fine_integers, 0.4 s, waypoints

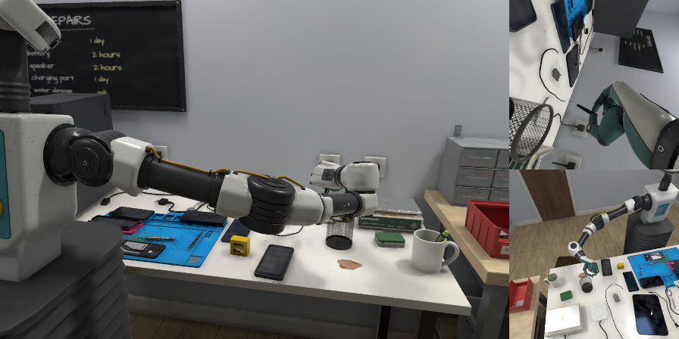R 491 -628 178, 87 -12 -48, 20 97 12, 0, tips 18 35 107, 19 53 108, 7 45 63, -10 43 56, -22 42 50. Camera -560 -607 543, 94 18 -29, 19 -98 1
49119,-62781,17819,2862,20555,-12,0,1780,3520,10684,1899,5325,10799,663,4462,6251,-996,4312,5586,-2194,4213,5047

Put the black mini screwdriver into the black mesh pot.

48712,-69582,17392,3354,19058,-2296,0,1818,3962,10459,1971,4873,10528,660,4465,6243,-1007,4333,5575,-2141,4165,5078
